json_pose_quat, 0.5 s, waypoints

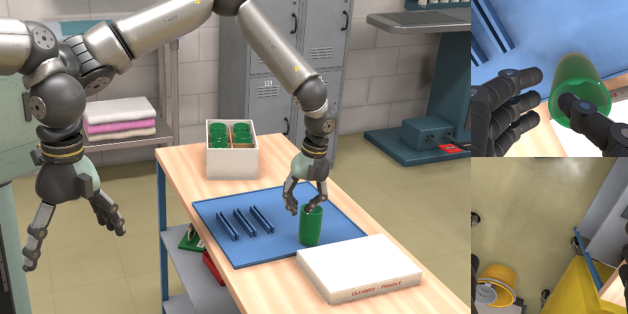R 409 -35 1052, 0 0 -100, 0 100 0, 126, tips 0 -75 145, 23 74 147, 0 74 147, -23 74 147. L 425 591 850, -9 -6 -99, 83 55 -11, 15, tips 0 17 145, 23 -15 147, 0 -16 147, -23 -15 146. Base. Camera 1080 -439 1569, -58 69 -44, 75 66 3
{"right": {"position": [0.409, -0.035, 1.052], "rotation": [0.001, 0.000, -1.000, 0.001], "gripper": 0.126, "thumb": [0.000, -0.075, 0.145], "index": [0.023, 0.074, 0.147], "middle": [0.000, 0.074, 0.147], "ring": [-0.023, 0.074, 0.147]}, "left": {"position": [0.425, 0.591, 0.850], "rotation": [0.026, -0.470, -0.881, 0.048], "gripper": 0.015, "thumb": [0.000, 0.017, 0.145], "index": [0.023, -0.015, 0.147], "middle": [0.000, -0.016, 0.147], "ring": [-0.023, -0.015, 0.146]}, "base": [0.000, 0.000, 0.000]}

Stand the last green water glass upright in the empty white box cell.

{"right": {"position": [0.409, -0.036, 1.052], "rotation": [0.001, 0.000, -1.000, 0.000]}, "left": {"position": [0.426, 0.590, 0.849], "rotation": [0.025, -0.470, -0.881, 0.047], "gripper": 0.005, "thumb": [0.000, 0.012, 0.145], "index": [0.023, -0.010, 0.147], "middle": [0.000, -0.011, 0.147], "ring": [-0.023, -0.011, 0.146]}}
